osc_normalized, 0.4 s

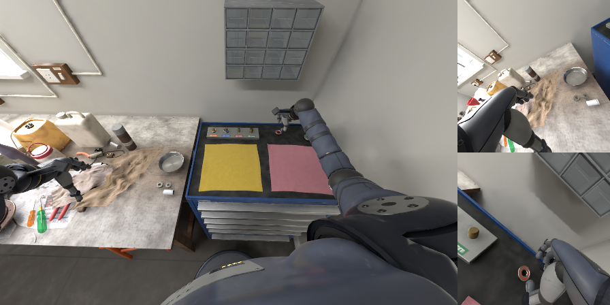R 606 -493 1011, 0 0 -100, 96 -29 0, 30, tips 16 16 107, 16 78 108, 6 43 74, -10 40 66, -22 39 59. L 503 335 1126, 0 0 -100, -100 0 0, 96, tips 15 12 123, 21 -106 124, 4 -106 125, -13 -107 122, -28 -104 102. Base. Head -20 52. Camera 121 -26 1577, 58 -21 -79, -34 -94 0

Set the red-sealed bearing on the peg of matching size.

[-0.002, -0.008, -0.038, 0.000, 0.000, 0.000, 0.38, 0.000, 0.000, 0.000, 0.000, 0.000, 0.000, 0.000, 0.000, 0.000, 0.000, 0.000, 0.000, 0.000, 0.000, 0.000, 0.000, 0.000, 0.000, 0.000, 0.000, 0.000, -1.00, 0.000, 0.000, 0.000, 0.000, 0.000, 0.000, 0.000, 0.000, 0.000, 0.000, 0.000, 0.000, 0.000, 0.000, 0.000, 0.000, 0.000, 0.000, 0.000, 0.000]
